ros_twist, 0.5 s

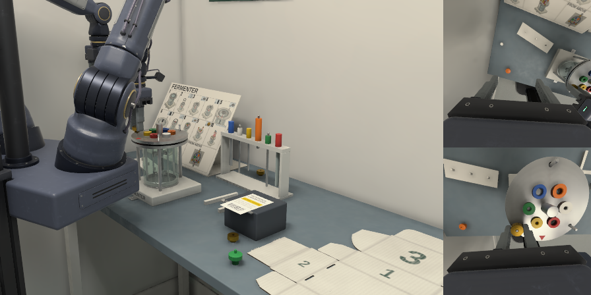R 367 -30 964, 0 0 -100, -28 -96 0, 26. L 462 186 1072, 0 0 -100, -13 -99 0, 82. Base. Camera -710 -932 1290, 84 47 -27, 49 -87 0

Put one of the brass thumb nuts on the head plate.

right_twist: {linear: {x: -0.001, y: 0.001, z: -0.001}, angular: {x: -0.01, y: 0.01, z: -1.96}}
right_gripper: {position: 0.000}
left_twist: {linear: {x: 0.000, y: 0.000, z: 0.000}, angular: {x: 0.00, y: 0.00, z: 0.00}}
left_gripper: {position: 0.082}
cmd_vel: {linear: {x: 0.000, y: 0.000}, angular: {z: 0.000}}
